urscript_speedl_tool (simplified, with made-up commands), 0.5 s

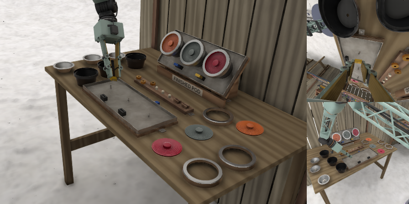R -153 586 1396, 17 74 -65, 84 24 49, 27. Base. Camera 679, 2 46 89, 100 -5 0

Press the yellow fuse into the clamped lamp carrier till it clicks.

speedl(in_tool([-0.073, -0.020, 0.043, -0.08, 0.31, -0.65]), a=5)
rq_move(255)
set_base([0.000, 0.000, 0.000])
